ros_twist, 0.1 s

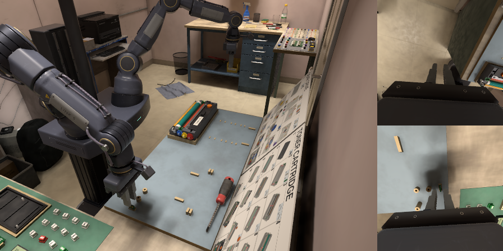R 446 -372 59, 0 0 -100, 0 -100 0, 16. L 478 502 176, 0 0 -100, 18 -98 0, 16. Base. Camera 818 -738 636, -36 75 -55, 91 42 -2

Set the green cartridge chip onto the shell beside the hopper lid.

right_twist: {linear: {x: 0.004, y: 0.001, z: -0.059}, angular: {x: 0.00, y: 0.00, z: 0.00}}
right_gripper: {position: 0.016}
left_twist: {linear: {x: 0.000, y: 0.000, z: 0.000}, angular: {x: 0.00, y: 0.00, z: 0.00}}
left_gripper: {position: 0.016}
cmd_vel: {linear: {x: 0.000, y: 0.000}, angular: {z: 0.00}}
